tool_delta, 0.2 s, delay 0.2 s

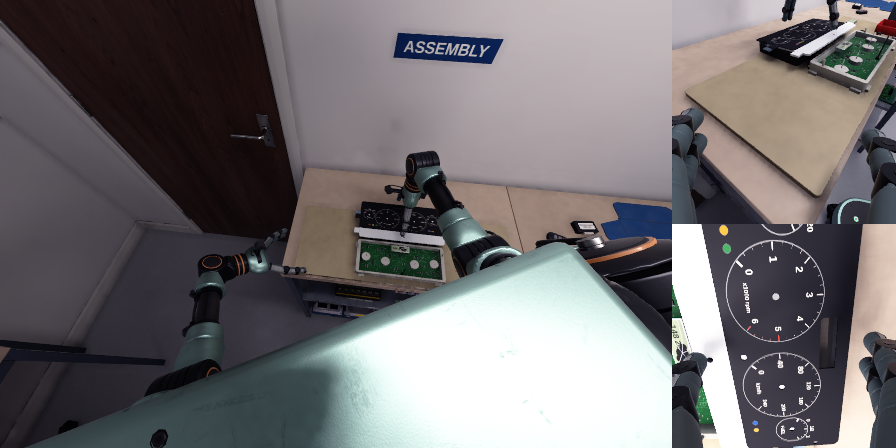R 234 758 476, -1 100 -5, 13 5 99, 126, tips 0 -75 146, 12 74 147, -12 73 147. L -142 750 333, 79 42 44, 49 0 -87, 126, tips 0 75 145, 12 -74 147, -12 -74 147. Base. Head -20 60. Camera 828, 0 87 50, 100 0 0

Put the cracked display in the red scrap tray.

R500492497500500486482t500512500i500488500m500488499 L500500500t500500500 B500500500 E500500
